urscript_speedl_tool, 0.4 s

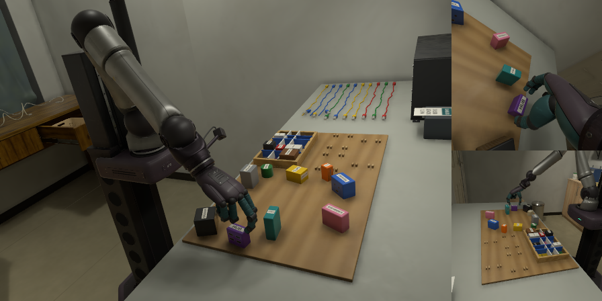R -52 451 637, 0 100 0, 76 0 -65, 60, tips 16 9 125, 23 84 126, 6 84 125, -10 40 66, -21 39 60. Base. Camera 1300, -7 40 92, 99 17 0

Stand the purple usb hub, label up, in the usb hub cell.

speedl(in_tool([0.000, 0.000, 0.032, 0.00, 0.00, 0.00]), a=5)
rq_move(95)
set_thumb([0.000, 0.000, 0.000])
set_index([0.000, 0.000, 0.000])
set_middle([0.000, 0.000, 0.000])
set_ring([0.000, 0.000, 0.000])
set_little([0.000, 0.000, 0.000])
set_base([0.000, 0.000, 0.000])
